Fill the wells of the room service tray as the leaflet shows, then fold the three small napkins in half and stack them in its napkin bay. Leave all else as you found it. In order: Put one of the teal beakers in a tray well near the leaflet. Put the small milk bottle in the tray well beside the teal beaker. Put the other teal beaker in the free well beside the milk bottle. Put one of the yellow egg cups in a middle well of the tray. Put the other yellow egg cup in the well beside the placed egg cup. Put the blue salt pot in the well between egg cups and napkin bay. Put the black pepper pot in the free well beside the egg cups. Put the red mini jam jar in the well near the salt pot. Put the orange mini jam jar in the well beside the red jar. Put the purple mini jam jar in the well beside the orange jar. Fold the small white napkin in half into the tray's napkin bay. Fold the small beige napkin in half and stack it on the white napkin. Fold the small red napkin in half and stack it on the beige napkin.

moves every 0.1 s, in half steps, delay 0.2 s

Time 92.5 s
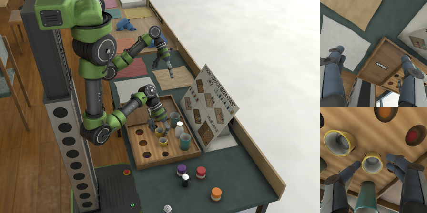C539 R497773531500600500418500557058t500462645i512536647m488537647e429717473 L503737623500600500568500427126t500575645i512426647m488426647e422718598

R499452498e500454500 L499452498e501454502
R499438498e500446500 L499436498e504446502
R499432498e500444500 L497430499e507444503
R499436498e500444500 L497434499e504444502
R498442501e500444500 L497442499e501444502
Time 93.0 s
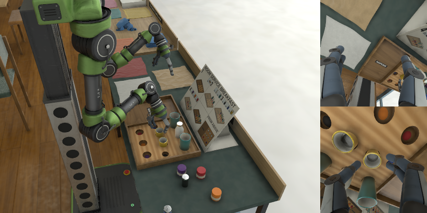C539 R497765531500600500418500557058t500462645i512536647m488537647e429709473 L503729623500600500568500427126t500575645i512426647m488426647e423710599

R498444501e500444500 L499444498e500444500
R498444501e500444500 L499444498e500444500
R499444498e500444500 L499444498e500444500
R499444498e500444500 L497444499e500444500
R499452498e500444500 L497452499e496444498
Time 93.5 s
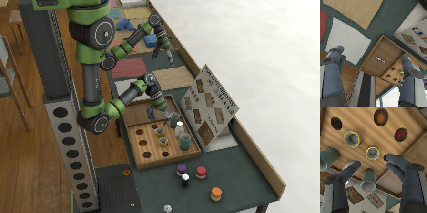C539 R497753531500600500418500557058t500462645i512536647m488537647e429698473 L503717623500600500568500427126t500575645i512426647m488426647e423699599

R497466499e500452500 L497464499e495452496
R497482499
hold
hold
hold
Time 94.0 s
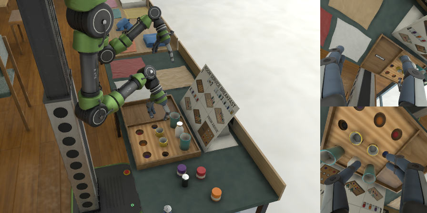C539 R497745531500600500418500557058t500462645i512536647m488537647e429689473 L503710623500600500568500427126t500575645i512426647m488426647e422691598

R501498490500502500500
R505500478500506500500
R512502456500512500500
R517502436500518500500
R525504414500524500500
R528504400499528498500
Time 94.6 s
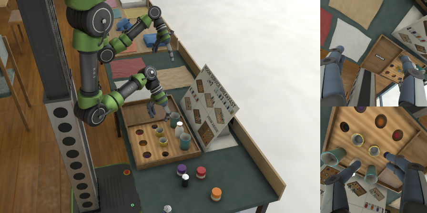C539 R498746527499600500420500560058t500462645i512536647m488537647e427689472 L503710623500600500568500427126t500575645i512426647m488426647e422691598

R532506392499532498500
R533506390499532498500
R531506388499534498500
R531506388499534498500
R531506388499534498500
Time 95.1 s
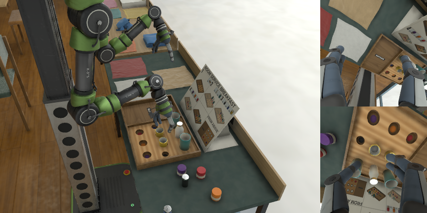C539 R504747507499600500434499575058t500462645i512536647m488537647e419688474 L503710623500600500568500427126t500575645i512426647m488426647e422691598

R531508388499532498500t500501500i500499500m500499500
R533508387499532498500
R530506386497532499500
R528506386497532499500
R522508385497530499500
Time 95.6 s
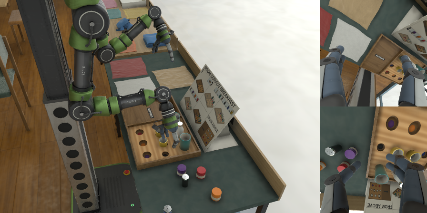C539 R511748485500600501452499588057t500462645i512536647m488536647e419689483 L503710623500600500568500427126t500575645i512426647m488426647e422691598

R515510385499528498500
R507510383499526498500
R499512383497524499500
R492512383498522501500
R484514386498518501500
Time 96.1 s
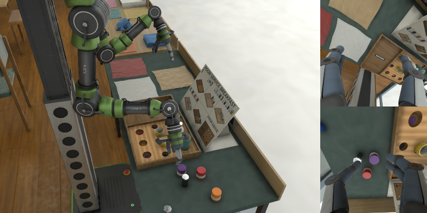C539 R515750462500600501471499596056t500462645i512536647m488536647e425690489 L503710623500600500568500427126t500575645i512426647m488426647e422691598

R480514386498516501500
R474516388497514499500
R471516387497514499500
R469516388499514498500
R469518388499514498500t500501500i500499500m500499500
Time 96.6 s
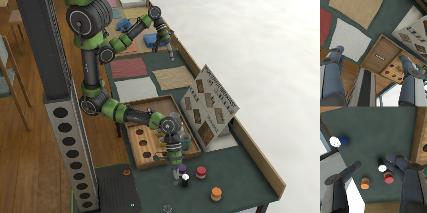C539 R512754439500600501483499599056t500462645i512536647m488536647e431691491 L503710623500600500568500427126t500575645i512426647m488426647e422691598

R473526393497514499500
R475540404498512501500
R481558431498508501500
R488572460
R493570486
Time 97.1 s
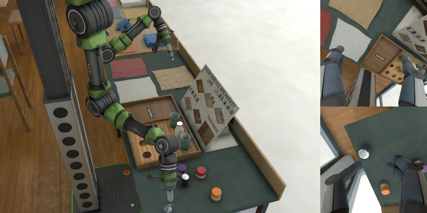C539 R506759417500600501492499600055t500463645i512535647m488535647e439691488 L503710623500600500568500427126t500575645i512426647m488426647e422691598

R497554495
R498536501
R498520501
R498510501
hold
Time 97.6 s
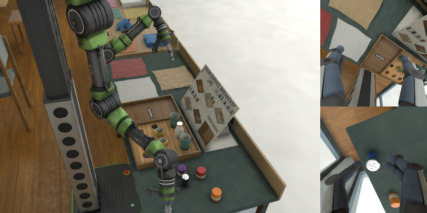C539 R505771414500600500493500600055t500463645i512535647m488535647e442691486 L503710623500600500568500427126t500575645i512426647m488426647e422691598

hold
hold
Rt500505500i500495500m500495500
hold
Rt500505500i500495500m500495500
Rt500505500i500495500m500494500
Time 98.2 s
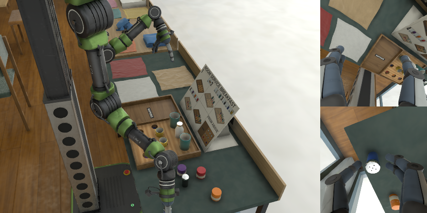C539 R505772414500600500493500600051t500465645i512533647m488533647e442691485 L503710623500600500568500427126t500575645i512426647m488426647e422691598

Rt500505500i500495500m500494500
Rt500505500i500495500m500494500
Rt500505500i500495500m500494500
Rt500505500i500495500m500494500
Rt500505500i500495500m500494500
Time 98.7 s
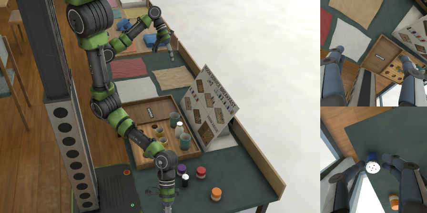C539 R505772414500600500493500600035t500473646i512525647m488524647e442691485 L503710623500600500568500427126t500575645i512426647m488426647e422691598

Rt500505500i500495500m500494500
Rt500500499i500495500m500499500
Rt500499500i500495500
Ri500495500
Ri500495500m500499499
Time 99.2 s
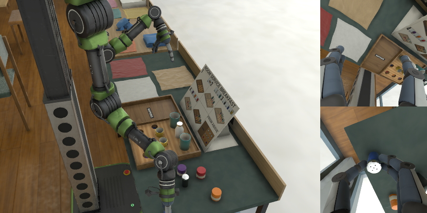C539 R505772414500600500493500600027t500476646i512519647m488521648e442691485 L503710623500600500568500427126t500575645i512426647m488426647e422691598

Rt500502499i500499499m500497499
Rt500506498i500498498m500495498
Ri500498499m500495499
Rt500506499i500496499
Rt500506499m500495499
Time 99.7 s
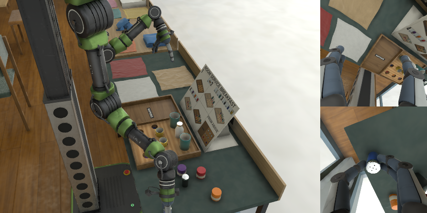C539 R505772414500600500493500600025t500476645i512517646m488519647e442691485 L503710623500600500568500427126t500575645i512426647m488426647e422691598

hold
Rm500494498
hold
hold
R498492501
R497480499
